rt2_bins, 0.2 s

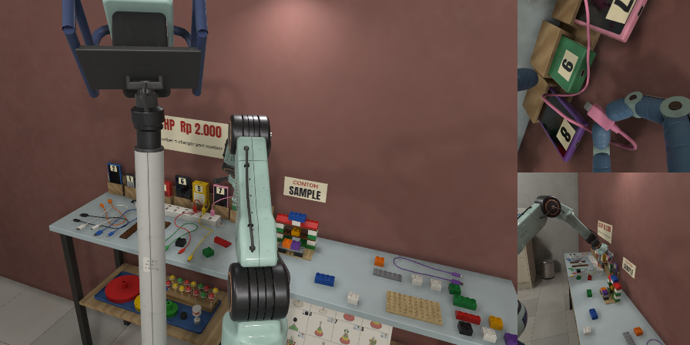R 699 162 181, 72 0 -69, 68 -21 70, 51, tips 0 -76 137, 12 4 130, -12 4 128. Base. Camera -644 -75 829, 91 12 -39, 14 -99 4

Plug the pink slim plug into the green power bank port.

0 136 131 121 129 117 129 190 128 128 128 128 128 128 128 128 128 128 128 128
